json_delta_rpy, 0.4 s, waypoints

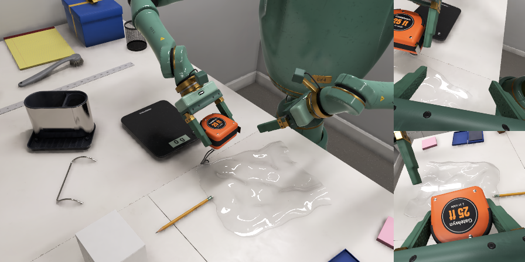R 424 -289 112, 47 60 -65, 79 -62 0, 86. L 369 -149 131, -43 -60 -67, -81 58 -1, 110. Camera 1116 -276 705, -76 -8 -65, -11 99 1

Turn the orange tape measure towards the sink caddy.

{"right": {"position": {"x": -44.3, "y": 18.7, "z": -40.9}, "rotation": {"roll": 0.0, "pitch": -0.1, "yaw": 0.0}, "grip": 0.69}, "left": {"position": {"x": -0.2, "y": 0.3, "z": 0.1}}}
